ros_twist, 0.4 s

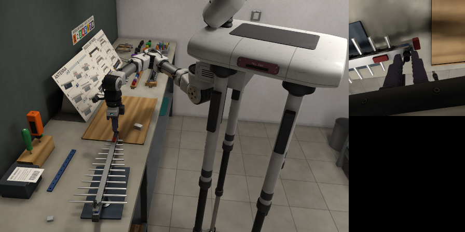R 548 239 147, 0 1 -100, 47 -88 0, 17. Base. Camera -182 1115 917, 38 -76 -53, -88 -47 4

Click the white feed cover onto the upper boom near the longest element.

twist: {linear: {x: 0.000, y: -0.005, z: 0.028}, angular: {x: 0.00, y: 0.00, z: 0.00}}
gripper: {position: 0.017}
cmd_vel: {linear: {x: 0.000, y: 0.000}, angular: {z: 0.000}}
